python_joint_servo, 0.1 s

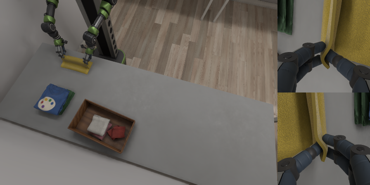R joints -13 -22 98 11 -69 -1, 404 -114 852, 70 26 -66, 69 0 73, 0, tips 0 -7 147, 12 6 148, -12 5 148. L joints -12 -22 98 11 -69 -2, 405 118 852, 70 -26 -66, -69 0 -73, 0, tips 0 8 146, 12 -5 148, -12 -7 146. Torso joints 788. Base. Camera 887 732 1835, -33 -9 -94, -28 96 1
right.servo_j([-0.221, -0.380, 1.715, 0.189, -1.198, -0.018])
right.gripper.move(0.000)
right.move_thumb(0.000, -0.007, 0.147)
right.move_index(0.012, 0.006, 0.148)
right.move_middle(-0.012, 0.005, 0.148)
left.servo_j([-0.206, -0.379, 1.718, 0.188, -1.207, -0.031])
left.gripper.move(0.000)
left.move_thumb(0.000, 0.008, 0.146)
left.move_index(0.012, -0.005, 0.148)
left.move_middle(-0.012, -0.007, 0.146)
torso.move(0.788)
base.move(0.000, 0.000, 0.000)

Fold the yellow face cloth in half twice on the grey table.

right.servo_j([-0.247, -0.410, 1.697, 0.179, -1.117, -0.004])
right.move_thumb(0.000, 0.008, 0.139)
right.move_index(0.012, -0.006, 0.143)
right.move_middle(-0.012, -0.006, 0.142)
left.servo_j([-0.224, -0.410, 1.701, 0.181, -1.132, -0.024])
left.move_thumb(0.000, -0.005, 0.140)
left.move_index(0.012, 0.007, 0.142)
left.move_middle(-0.012, 0.001, 0.143)
